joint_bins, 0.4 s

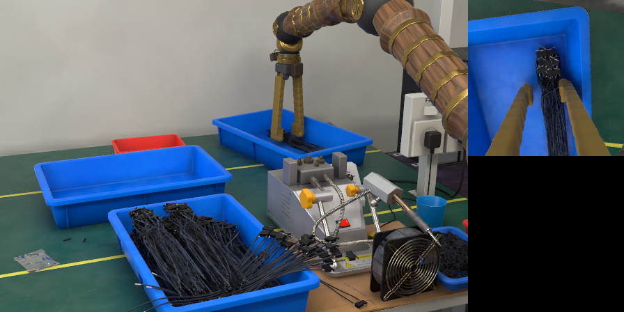R joints 3 62 46 0 73 -18, 1197 -61 38, 0 0 -100, 26 -96 0, 58. Camera -637 766 642, 89 -32 -32, -34 -94 0

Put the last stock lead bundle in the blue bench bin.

127 127 131 128 126 129 106
